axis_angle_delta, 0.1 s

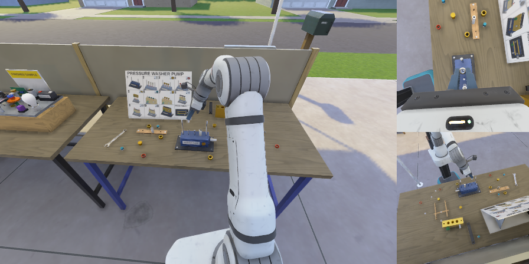R 672 61 205, 11 41 -91, 97 -26 0, 14. Base. Camera 6 135 703, 73 -13 -67, -18 -98 0

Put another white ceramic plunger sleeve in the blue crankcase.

position: -0.1 -0.1 -3.7; rotation: -0.63 0.21 -0.75 0.2; gripper: 0.0
